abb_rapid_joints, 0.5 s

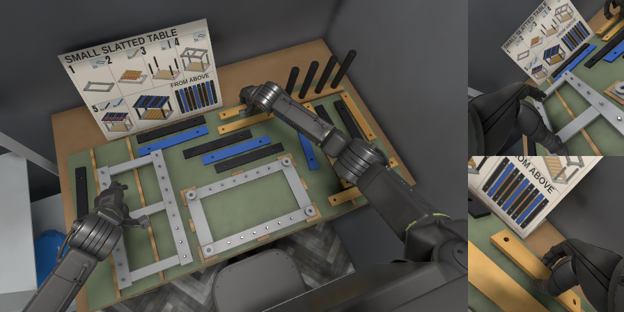R joints 50 15 -50 55 26 -53 31, 680 -136 42, 0 0 -100, 100 4 0, 25, tips 13 20 104, 19 57 105, 5 57 105, -8 34 48, -18 35 44. L joints 20 76 -36 130 41 -63 55, 440 297 159, 0 0 -100, -100 0 0, 81, tips 13 11 103, 20 -89 104, 6 -89 105, -8 -34 55, -18 -33 50. Torso joints 818. Base. Camera 211 103 847, 35 -15 -92, -35 -94 2
T_ROB_R: MoveAbsJ [50.1,15.0,-50.1,54.8,25.7,-53.5,31.3], vmax, fine, tool0;
T_ROB_R: g_MoveTo 24.6;
T_ROB_R: Set_thumb [13.0,19.8,104.4];
T_ROB_R: Set_index [19.3,57.3,105.2];
T_ROB_R: Set_middle [5.0,56.9,105.2];
T_ROB_R: Set_ring [-8.2,34.1,47.9];
T_ROB_R: Set_little [-18.3,34.7,43.5];
T_ROB_L: MoveAbsJ [20.2,76.1,-35.9,130.2,40.8,-63.4,55.2], vmax, fine, tool0;
T_ROB_L: g_MoveTo 80.6;
T_ROB_L: Set_thumb [12.7,10.6,103.2];
T_ROB_L: Set_index [19.7,-88.9,104.3];
T_ROB_L: Set_middle [5.5,-89.4,105.3];
T_ROB_L: Set_ring [-8.4,-33.7,55.4];
T_ROB_L: Set_little [-17.7,-32.7,50.0];
Set_torso [818.3];
Set_base [0.0,0.0,0.0];

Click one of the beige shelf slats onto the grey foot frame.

T_ROB_R: MoveAbsJ [43.8,25.7,-55.5,86.3,37.7,-59.9,17.8], vmax, fine, tool0;
T_ROB_R: g_MoveTo 10.1;
T_ROB_R: Set_thumb [14.4,42.5,97.5];
T_ROB_R: Set_index [18.3,47.4,102.8];
T_ROB_R: Set_middle [4.5,46.7,102.0];
T_ROB_R: Set_ring [-8.2,35.3,46.6];
T_ROB_R: Set_little [-18.3,34.8,42.4];
T_ROB_L: MoveAbsJ [20.1,76.1,-35.9,130.2,40.6,-63.3,55.2], vmax, fine, tool0;
T_ROB_L: Set_thumb [12.6,10.3,103.3];
T_ROB_L: Set_index [19.8,-89.0,104.3];
T_ROB_L: Set_middle [5.6,-89.5,105.3];
T_ROB_L: Set_ring [-8.2,-33.6,56.2];
T_ROB_L: Set_little [-18.1,-32.7,50.7];
Set_torso [819.2];
Set_base [-0.1,-0.2,0.0];
